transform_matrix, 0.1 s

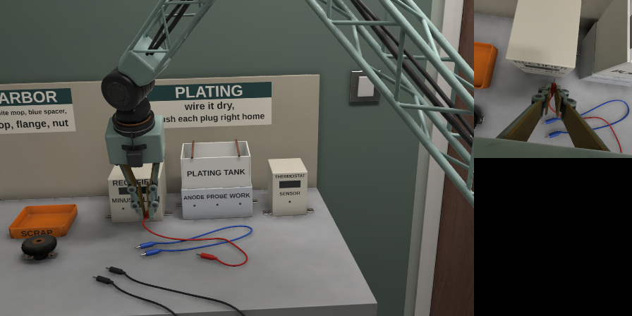R 880 236 59, 26 -15 -95, -50 -86 0, 10. Base. Camera -244 693 584, 80 -51 -32, -55 -84 -2
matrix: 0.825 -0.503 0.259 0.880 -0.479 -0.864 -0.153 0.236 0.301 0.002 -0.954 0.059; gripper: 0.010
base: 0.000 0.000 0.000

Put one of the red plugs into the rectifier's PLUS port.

matrix: 0.825 -0.503 0.258 0.882 -0.479 -0.864 -0.153 0.236 0.300 0.003 -0.954 0.060; gripper: 0.000
